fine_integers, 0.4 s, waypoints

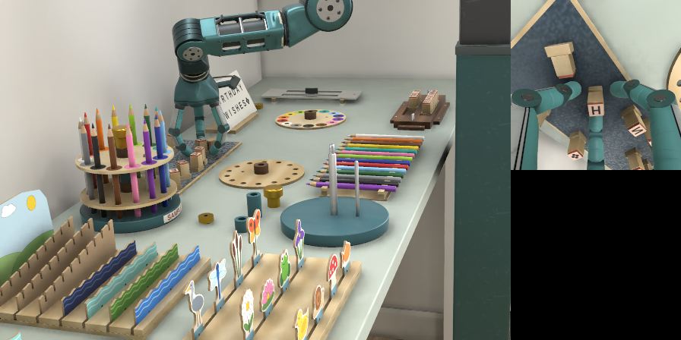R 443 83 25, 0 0 -100, -34 94 0, 42, tips 0 -30 152, 25 14 152, -25 14 152. Base. Camera -179 1640 515, 30 -90 -31, -95 -29 -6
44343,8345,2511,5445,-30940,-6,4152,0,-2951,15208,2506,1447,15234,-2488,1436,15215,0,0,0

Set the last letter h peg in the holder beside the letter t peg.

44408,8400,5773,5444,-30939,-5,4199,0,-2974,15206,2443,1448,15219,-2491,1507,15226,-4,3,-3
